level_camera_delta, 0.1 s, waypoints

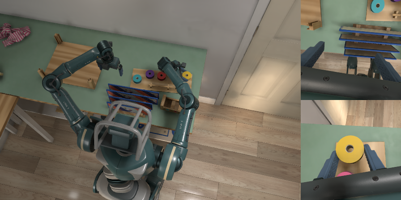R 174 1520 889, 64 77 5, 8 0 -100, 55. L -252 1333 818, 0 100 0, 94 0 -34, 110. Base. Camera 1601, -2 90 43, 100 3 0

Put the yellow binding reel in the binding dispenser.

R497476483501531511490 B500500499
